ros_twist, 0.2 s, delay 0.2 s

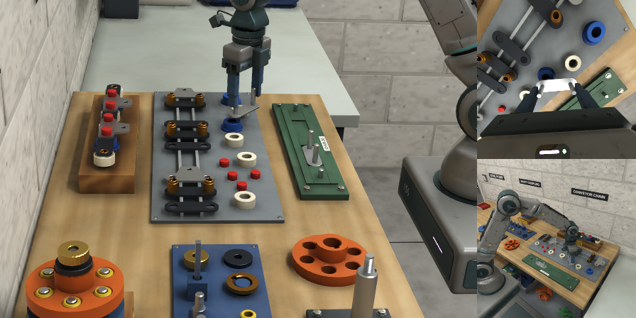R 473 -297 71, 0 -1 -100, -65 -76 1, 72. Base. Camera 643 1259 698, -9 -89 -44, -100 8 5

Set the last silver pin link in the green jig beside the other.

twist: {linear: {x: -0.169, y: 0.053, z: -0.024}, angular: {x: 0.02, y: 0.02, z: 1.17}}
gripper: {position: 0.062}
cmd_vel: {linear: {x: 0.000, y: 0.000}, angular: {z: 0.00}}
